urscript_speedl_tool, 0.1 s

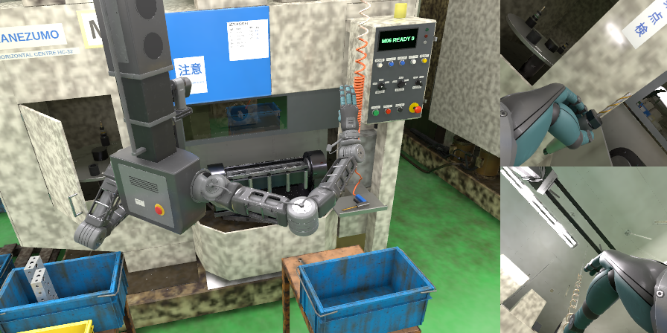R 334 457 1414, 2 -33 94, -2 -94 -33, 96, tips 15 -12 123, 21 106 124, 4 106 125, -13 107 122. L -563 991 1786, 75 12 65, 65 -1 -76, 21, tips 16 -29 124, 24 -64 125, 7 -65 125, -10 -43 56. Base. Camera 2039, -2 46 89, 100 5 0

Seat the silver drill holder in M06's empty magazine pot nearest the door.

speedl(in_tool([0.000, 0.000, 0.000, 0.00, 0.00, 0.00]), a=5) # right
rq_move(0) # right
set_thumb([0.000, 0.000, 0.000]) # right
set_index([0.000, 0.000, 0.000]) # right
set_middle([0.000, 0.000, 0.000]) # right
set_ring([0.000, 0.000, 0.000]) # right
speedl(in_tool([0.061, -0.188, -0.139, 0.40, -0.05, -0.02]), a=5) # left
rq_move(239) # left
set_thumb([0.000, 0.000, 0.000]) # left
set_index([0.000, 0.000, 0.000]) # left
set_middle([0.000, 0.000, 0.000]) # left
set_ring([0.000, 0.000, 0.000]) # left
set_base([0.000, 0.000, 0.00])
